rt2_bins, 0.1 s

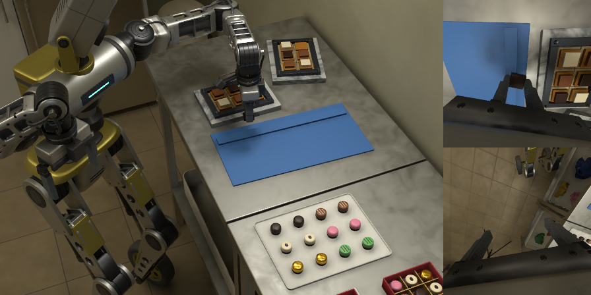R 329 -289 315, 0 0 -100, 0 100 0, 110. L 363 314 73, 0 -1 -100, -66 75 0, 30. Base. Camera 1203 -876 1329, -45 57 -69, 81 59 -4

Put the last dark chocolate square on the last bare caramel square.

0 128 128 128 128 128 128 0 125 146 128 128 128 128 194 128 128 128
